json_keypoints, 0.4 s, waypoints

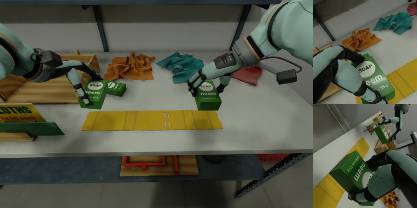R 556 -132 153, 19 4 -98, 0 100 4, 47, tips 13 8 105, 18 67 105, 4 67 105. L 563 170 158, 1 -41 -91, -100 -1 0, 81, tips 13 11 103, 18 -88 104, 3 -87 105. Base. Head 0 26. Camera 257 -1 404, 71 0 -70, 0 -100 0
{"right": {"points": [533.2, -136.9, 271.0, 555.8, -165.8, 152.0, 555.7, -99.2, 154.5], "thumb": [12.8, 7.7, 104.5], "index": [17.8, 66.9, 105.3], "middle": [3.8, 67.2, 105.4]}, "left": {"points": [562.1, 219.2, 267.5, 512.5, 169.6, 157.9, 613.1, 170.2, 158.3], "thumb": [12.6, 10.9, 103.1], "index": [17.6, -88.3, 104.5], "middle": [3.4, -86.6, 105.5]}, "base": [0.0, 0.0, 0.000], "head": [-0.002, 0.447]}

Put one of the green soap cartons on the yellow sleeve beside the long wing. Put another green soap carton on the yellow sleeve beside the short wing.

{"right": {"points": [562.8, -86.2, 195.1, 586.0, -107.7, 76.5, 584.9, -56.0, 78.2], "thumb": [13.2, 27.7, 101.6], "index": [17.9, 55.9, 104.2], "middle": [3.2, 59.3, 104.2]}, "left": {"points": [580.0, 125.8, 190.9, 535.4, 65.0, 87.1, 626.0, 67.2, 86.4], "thumb": [12.9, -10.2, 107.3], "index": [16.6, -78.2, 107.5], "middle": [4.2, -76.8, 105.9]}, "base": [-0.1, -0.1, 0.000]}
